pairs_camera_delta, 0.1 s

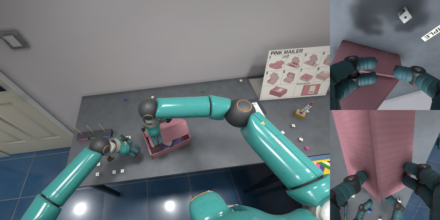R -48 122 744, 3 54 84, 39 77 -51, 52, tips 0 -35 146, 12 34 146, -12 34 146. L -156 176 805, 35 18 92, -70 -60 39, 20, tips 0 19 129, 12 -18 131, -12 -18 130. Base. Camera 848, -5 -56 -83

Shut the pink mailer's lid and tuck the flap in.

R: position x=+0 y=+0 z=+0 grip=-1 thumb thumb_x=+0 thumb_y=+0 thumb_z=+0 index index_x=+0 index_y=+0 index_z=+0 middle middle_x=+0 middle_y=-1 middle_z=+0 | L: position x=+11 y=-4 z=+4 rotation rx=+0.0 ry=+15.8 rz=+0.1 grip=+1 index index_x=+0 index_y=+0 index_z=+0 middle middle_x=+0 middle_y=-1 middle_z=+0 | base forward=+0 left=+0 turn_left=+0.0
